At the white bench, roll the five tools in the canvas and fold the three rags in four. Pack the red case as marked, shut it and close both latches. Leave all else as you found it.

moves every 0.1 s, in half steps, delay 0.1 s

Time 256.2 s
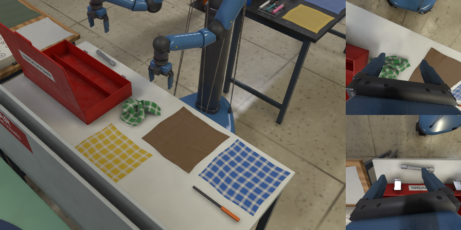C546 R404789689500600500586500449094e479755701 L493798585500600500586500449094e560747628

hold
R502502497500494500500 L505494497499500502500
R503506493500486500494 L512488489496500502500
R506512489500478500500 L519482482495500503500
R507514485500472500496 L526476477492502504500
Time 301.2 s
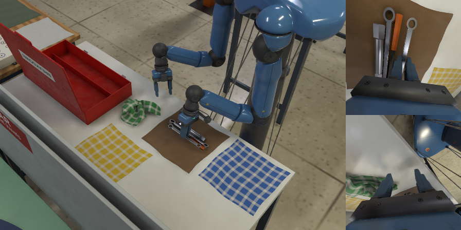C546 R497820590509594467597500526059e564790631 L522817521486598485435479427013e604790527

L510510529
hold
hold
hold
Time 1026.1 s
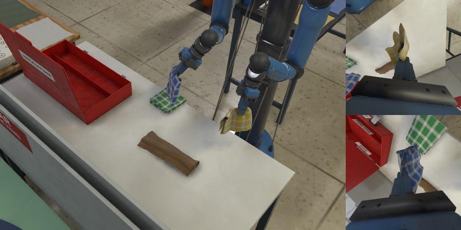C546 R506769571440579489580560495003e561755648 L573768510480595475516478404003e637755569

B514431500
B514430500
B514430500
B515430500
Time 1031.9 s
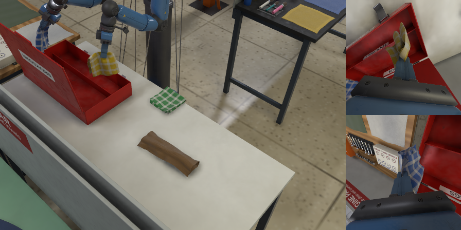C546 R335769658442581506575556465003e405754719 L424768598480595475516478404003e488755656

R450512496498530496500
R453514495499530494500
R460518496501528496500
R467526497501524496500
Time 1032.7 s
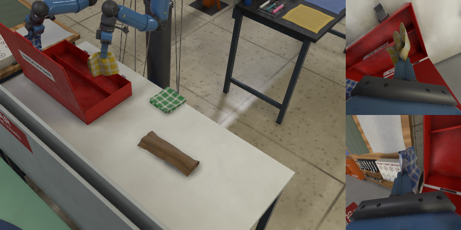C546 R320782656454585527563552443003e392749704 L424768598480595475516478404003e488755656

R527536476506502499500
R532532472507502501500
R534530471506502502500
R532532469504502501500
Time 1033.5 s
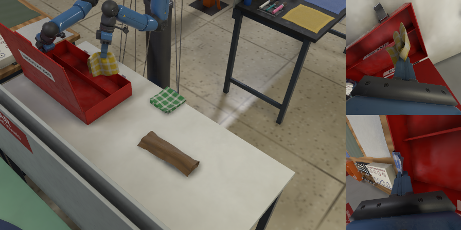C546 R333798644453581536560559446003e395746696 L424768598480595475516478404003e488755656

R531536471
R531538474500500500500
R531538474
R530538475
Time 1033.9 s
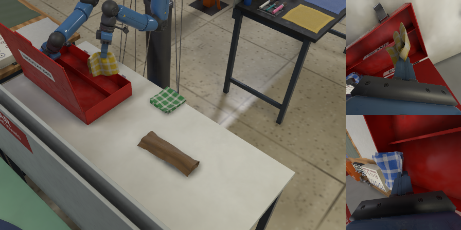C546 R340806637452580537559561447003e396743690 L424768598480595475516478404003e488755656

R528538474
R528538474
R528536474498500499500
R526532474497500498500
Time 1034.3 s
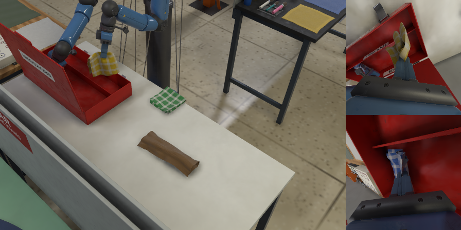C546 R346815632452580537559560447003e396739682 L424768598480595475516478404003e488755656

R522526479495500496500
R516520487
R509510495
hold
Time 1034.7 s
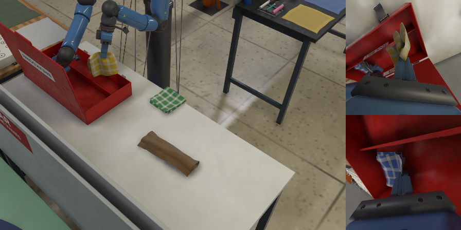C546 R351820628453581535560558446003e396734675 L424768598480595475516478404003e488755656

R500500500
hold
hold
R502502497
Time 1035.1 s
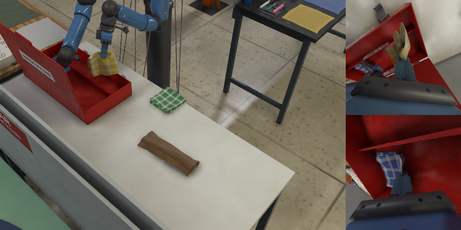C546 R351820628453581535560558446003e396733674 L424768598480595475516478404003e488755656

R504506495
R504506495
R504506495
hold
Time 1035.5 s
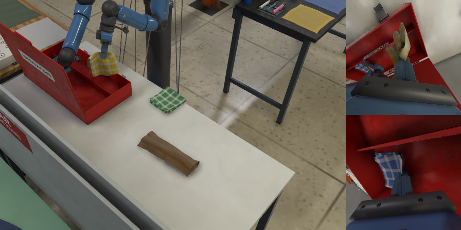C546 R351822627453581535560558446003e396731671 L424768598480595475516478404003e488755656

hold
hold
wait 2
R499500502500502500500
hold
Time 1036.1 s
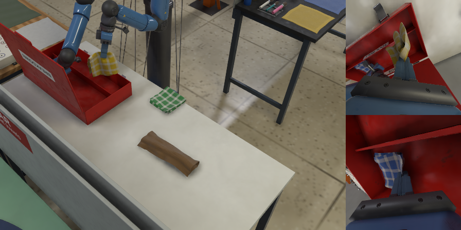C546 R352822627453581535560558446003e396729670 L424768598480595475516478404003e488755656

hold
hold
R503498500500498500510
R504498498500498500519
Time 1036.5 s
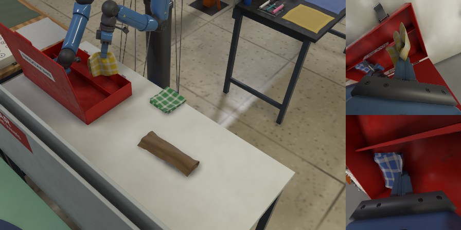C546 R351822627454581536560558445003e395728669 L424768598480595475516478404003e488755656

R504500498
R504498498
hold
hold
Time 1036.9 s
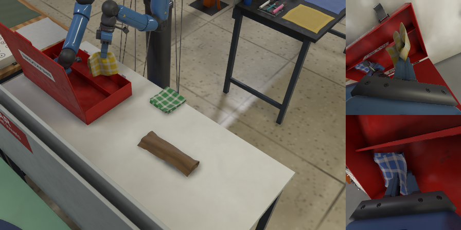C546 R352822626453581535560558446022e396729670 L424768598480595475516478404003e488755656

R500500500
hold
hold
hold
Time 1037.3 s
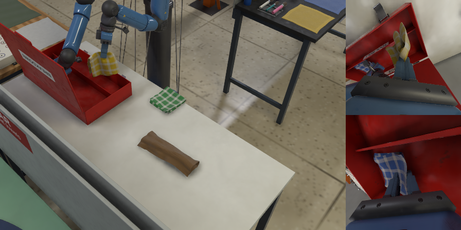C546 R352822626453581535560558446022e396729669 L424768598480595475516478404003e488755656

hold
R512494489498500499500
R522488479497500498503
R527478478495500496500 L499498502
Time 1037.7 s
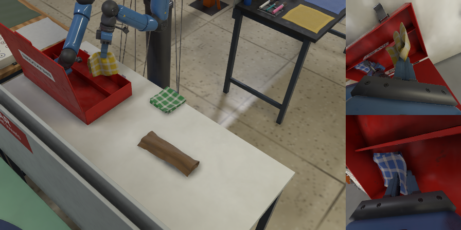C546 R354821624454582534561557445022e397728669 L424768598480595475516478404003e488755656

R529470482493498497500
R527460488489498494500
R524452496488496493505
R515448507489490494500 L499500502
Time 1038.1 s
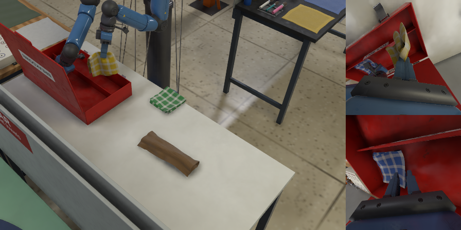C546 R360813621457586528564551442022e400736677 L424768598480595475516478404003e488755656

R505450519493482497506 L494500501500498500500
R499452527494476498500 L493500499503496500500
R498452532496474499500 L491500498503494500500
R497452533497474500500 L493500499502494501500
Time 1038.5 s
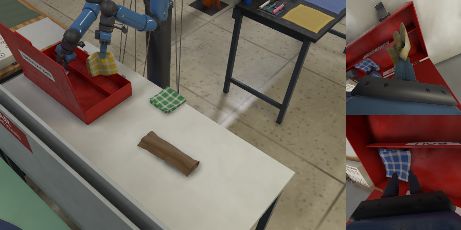C546 R361802625456589516573545449028e404746692 L423768598481595476518479404003e487755655

R495452532497474500500 L492498501500496500500
R497454533496472499500 L490498500500494500500
R495456535496472499503 L490500500502494501500
R492464539497474500500 L478500503504490501500
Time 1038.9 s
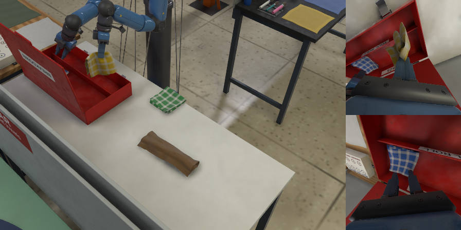C546 R361792632455589503583543464028e406751705 L421768598481595475522480405003e485755654

R487472546499476502504 L463500504507484501500
R486478550499478502500 L456500503509482502500
R486480550497478500500 L455502505509482502500
R486480550497478500500 L455500505509482502500
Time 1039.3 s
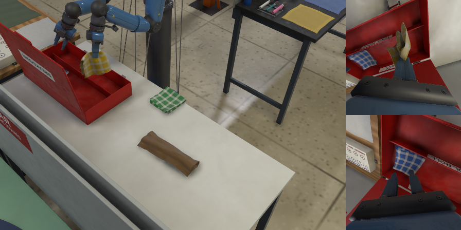C546 R358785642455589493588543480032e408754718 L413768598483596479533485407003e480754650

R487478551499478502500 L455500505509482502500
R487478551499476502500 L457500506509480502500
R487480551497476500503 L458500505509480502500
R488482547497480500500 L454502507510482503500
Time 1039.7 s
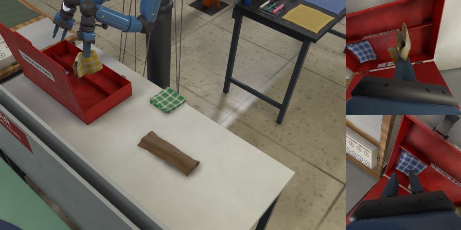C546 R355781654457589483590543495032e412755731 L403769600485597483547491412003e471752646

R489484542500484500500 L451504507512482502500
R488490534500488500500 L447506509514480501500
R488494528500490500500 L444510512517480504500
R489496527502492501500 L443510513516480505500
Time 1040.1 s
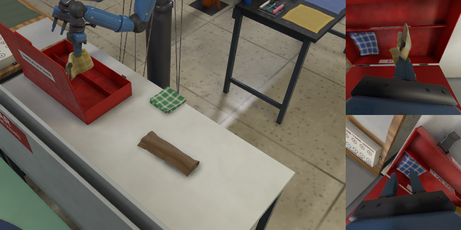C546 R353778663459588477590543506035e416755738 L391770601486599491560500420003e463748642

R492498527502494501500 L442510512517480504500
R490496528500494500500 L443510513517482504500
R489496527500492500500 L445510515517482504500
R492498517 L455524515517488504500
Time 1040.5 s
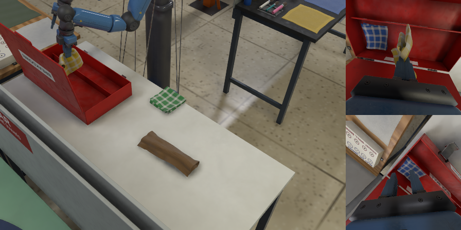C546 R350777669461589475590543511035e420754741 L378773604485599502571512430003e454744639

R498500506 L466540514520498503500
R502500501 L476546511520502503500
L480544509519502505500
L483536509515502504500
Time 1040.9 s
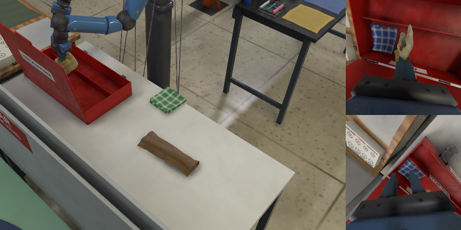C546 R350777670461588475589543512035e421754742 L371782607483597516572524435003e450741636

L487528510512502502500
L492516507507502501500
hold
hold
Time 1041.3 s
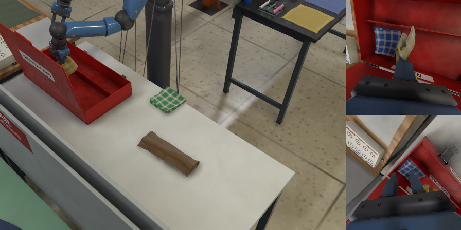C546 R350777670461588475589543512035e421754742 L368787609482595524571529436003e448740634

L503500500
hold
hold
hold
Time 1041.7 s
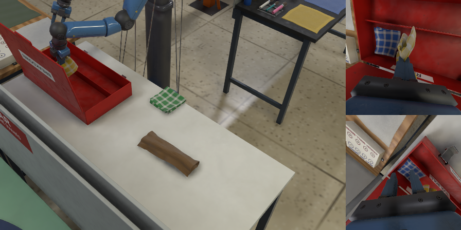C546 R350777670461588475589543512035e421754742 L368787609482595524571529436003e448740634

hold
hold
hold
hold
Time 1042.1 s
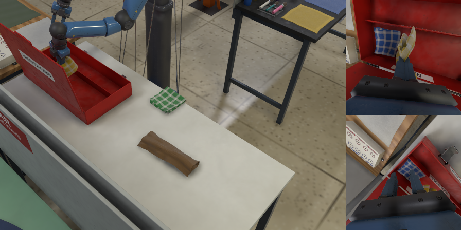C546 R350777670461588475589543512035e421754742 L368787609482595524571529436003e448740634

hold
hold
L512490489493498499500
L524482476484496498500
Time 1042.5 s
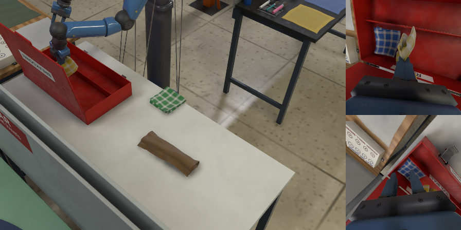C546 R350777670461588475589543512035e421754742 L369787609482596523571529435003e448740634

L537474466477496494500
L547470461471498492500
L551468456469498491500
L553468453471498492500
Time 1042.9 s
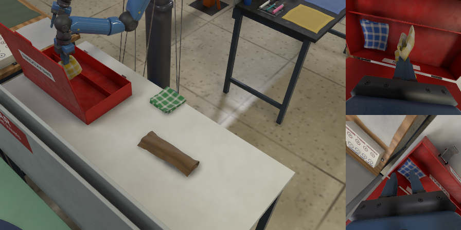C546 R350777670461589475589543512035e421754742 L378781601486599504573513433003e452743636

L558472447475498490500
L563476440477500487500
L566478440478500485500
L567478441478500485500
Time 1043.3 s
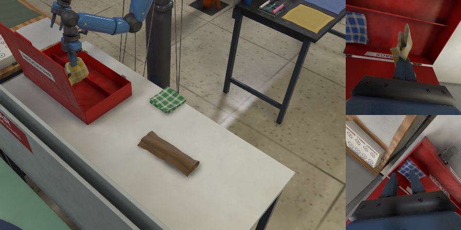C546 R350777670461588475589543512035e421754742 L391775588494599485574494433003e457745637

L566478440478500485500
L567478441480500487500
L567484441486500489500
L565494442490500490500
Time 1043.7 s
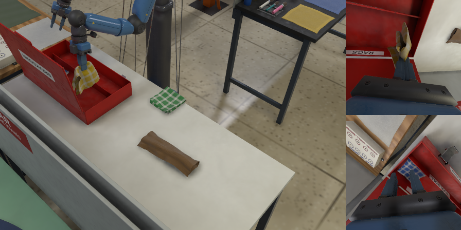C546 R350777670461588475589543512035e421754742 L406770575503595470572477435003e461747637

L563498440495498491500
L565498442496498492500
L562498445495500493500
L556498450495500493500
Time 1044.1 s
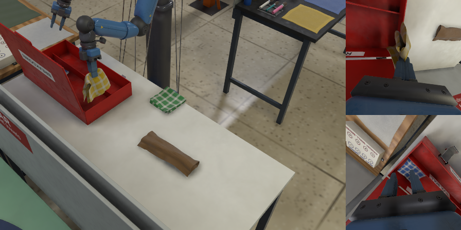C546 R350777670461589475589543512035e421754742 L420770562509594467571470436003e466747633

L545498459497500495500
L534498471497500498500
L518498484
L504498495498500499500
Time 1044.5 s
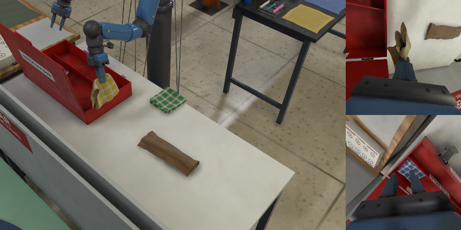C546 R350777670461588475589543512035e421754742 L430769553512593464570467437003e469747631

hold
L499500502
hold
hold
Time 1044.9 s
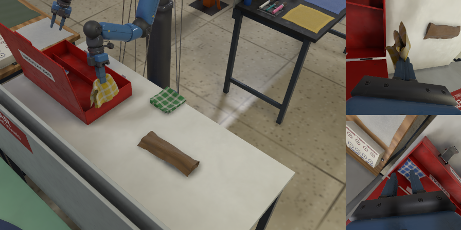C546 R350777670461589475589543512035e421754742 L429769553512593464570466437003e469747631

hold
hold
L500500503
hold
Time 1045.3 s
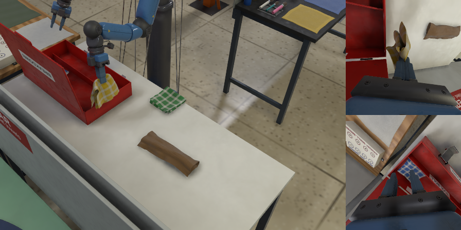C546 R350777670461588475589543512035e421754742 L430769553512593464570466437003e469747631

hold
hold
hold
hold
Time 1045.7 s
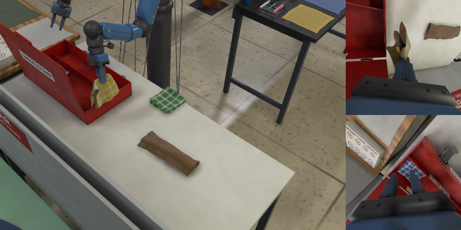C546 R350777670461588475589543512035e421754742 L430769554512593464570466437003e469747631

hold
hold
hold
hold
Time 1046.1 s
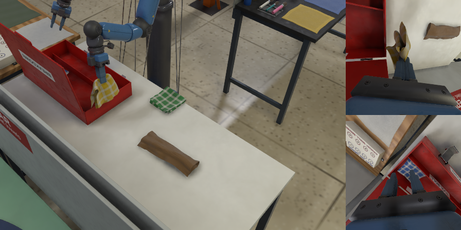C546 R350777670461588475589543512035e421754742 L429769554512593464570466437003e469747631

hold
L510508490497500498500
L519516482495500493500
L522526479492498491500
L522534479490498490500
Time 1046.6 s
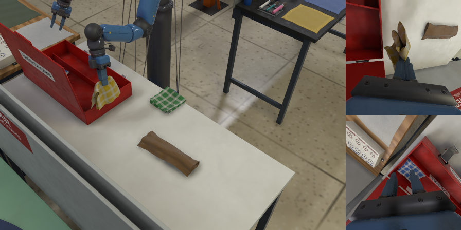C546 R350777670461588475589543512035e421754742 L432772551515591462569462438003e470748631

L513542490490500490500
L499546502492500491500
L486544514492500491500
L478538521492500494500
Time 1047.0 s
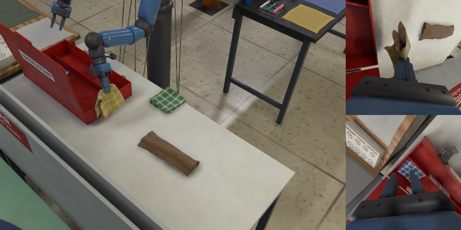C546 R350777670461588475589543512035e421754742 L434782549522587456566453441003e471749634

L472530526495500496500
L466526529497500498500
L464524533498500496500
L465524534498500496500
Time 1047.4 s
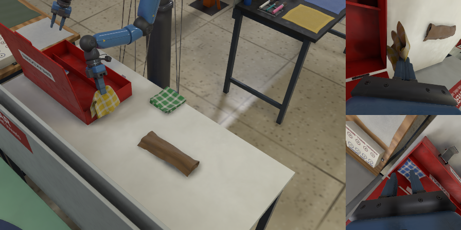C546 R350777670461588475589543512035e421754742 L427789556525585453564449443003e470750637

L468526531497500498500
L468530531497500498500
L469532529497500498500
L468532528497500498500
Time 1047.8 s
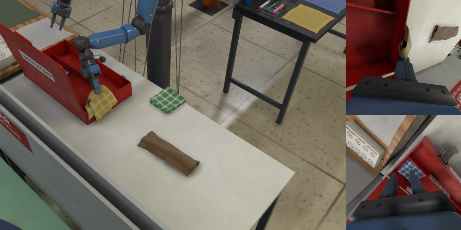C546 R350777670461588475589543512035e421754742 L419795562528583451563446444003e467749640

L468532528497500498500
L469532529497502498500
L469532529
L469534529
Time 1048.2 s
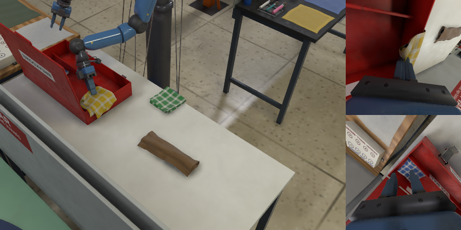C546 R350777670461588475589543512035e421754742 L413803569529581449561443445003e463748641

L469534529
L469534529
L466532529
L465530531503500500500
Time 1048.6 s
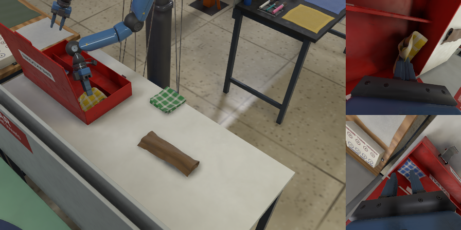C546 R350777670461588475589543512035e421754742 L405810575529581449561443445003e459747641

L464524533506498502500
L463522534505498504500
L461520536505500504500
L461518536505500504500
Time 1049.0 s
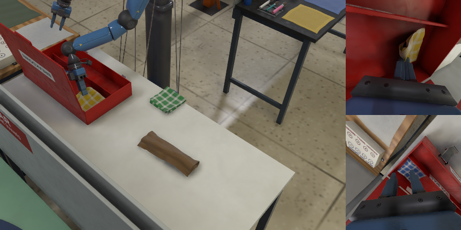C546 R350777670461588475589543512035e421754742 L397816583528583451563446444003e451743641

L460512537505500504500
L460504537505500504500
L457502538503500505500
L460504537505500504500
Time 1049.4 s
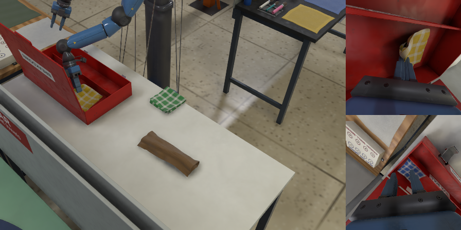C546 R350777670461588475589543512035e421754742 L388818591526585454564449442003e444739642

L463502534505500504500
L464502533
L472502526503500502500
L479500519
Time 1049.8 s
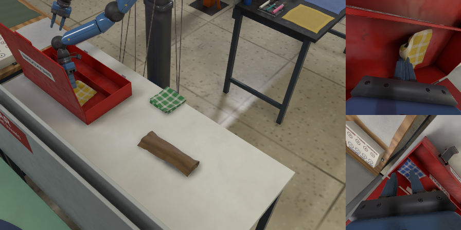C546 R350777670461588475589543512035e421754742 L380819598524587456565452441003e436734643

L488500511
L495500503
hold
hold
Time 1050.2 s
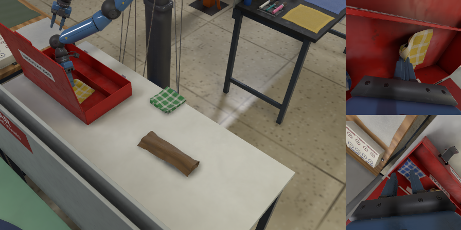C546 R350777670461588475589543512035e421754742 L377819600523587457566453441003e432731644

hold
hold
L507490495495500496500
L512480492488502493500
L514472488482504488500
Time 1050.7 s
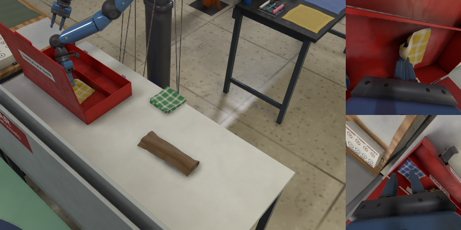C546 R350777670461589475589543512035e421754742 L378818599525586455565451442003e433731644

L518468487478504485500
L518464484478502485500
L521466483481502485500
L521468481484502485500
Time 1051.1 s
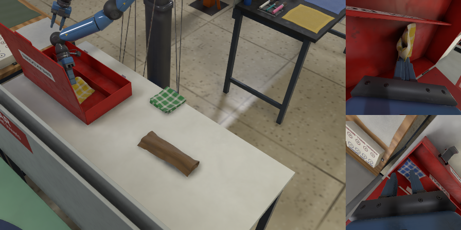C546 R350777670461588475589543512035e421754742 L382811596532575442557436449003e434733646

L522470482484502485500
L521470483484502488500
L518472484486502489500
L516476487489502488500
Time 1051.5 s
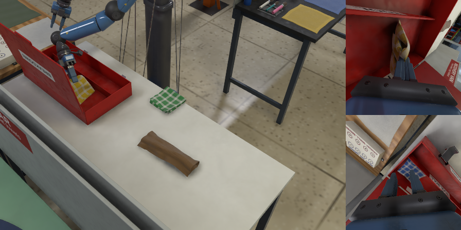C546 R350777670461589475589543512035e421754742 L387804592538564433549425456003e436735647

L512482492492500491500
L507492495495500496500
L501498498
hold
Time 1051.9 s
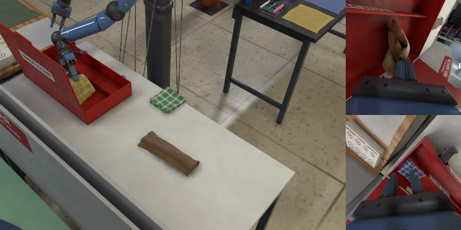C546 R350777670461588475589543512035e421754742 L389801591541559430545421459003e437735647

hold
hold
L504494498
L507488495498500499500
L509484492
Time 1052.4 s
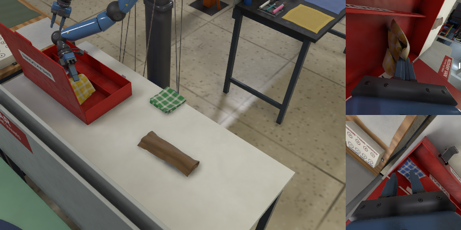C546 R350777670461589475589543512035e421754742 L389801590540559430545421459003e437736647

L510480490497500498500
L510480490498500496500
L512480492498500496500
L509482492
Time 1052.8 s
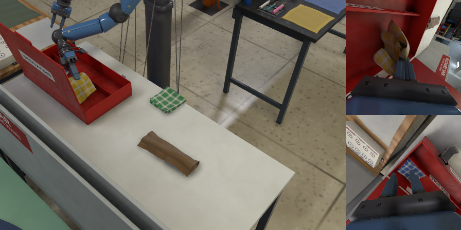C546 R350777670461588475589543512035e421754742 L391796588542557429544419460003e440738647

L507488495498500499500
L502494497
hold
L500498500
